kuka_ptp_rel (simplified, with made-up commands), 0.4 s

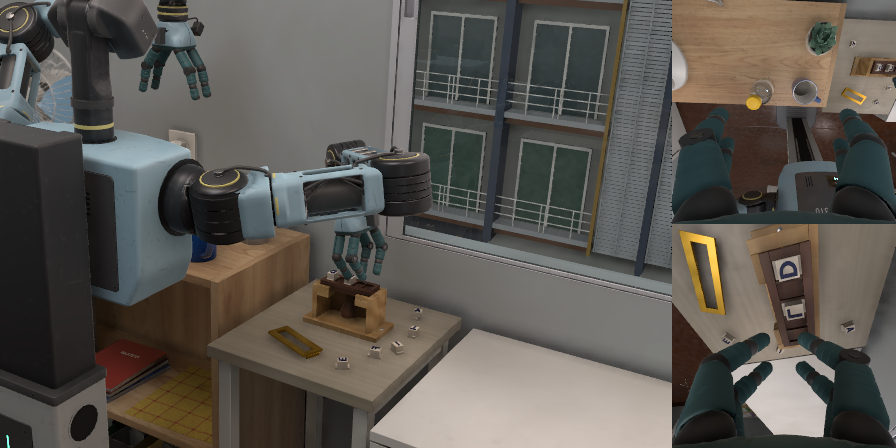R joints 103 56 -107 106 -91 93 -118, 457 -285 135, -4 -21 -98, 98 -22 1, 28, tips 18 -22 131, 19 22 131, -19 21 131, -19 -21 131. L joints 141 31 -104 82 -48 109 -37, 422 140 445, 0 0 -100, 0 -100 0, 112, tips 19 66 131, 19 -66 131, -19 -66 131, -19 66 131. Torso joints 671. Base. Camera -893 -943 753, 83 44 -33, 48 -88 4

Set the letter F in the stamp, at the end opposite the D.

R: PTP_REL {A1 -2.88, A2 6.73, A3 -2.29, A4 -0.07, A5 2.98, A6 1.62, A7 25.73}
R: GRIP(28.0)
L: PTP_REL {A1 -0.09, A2 0.11, A3 -0.05, A4 0.18, A5 -0.07, A6 -0.15, A7 0.00}
SET_torso({t1 1.0})
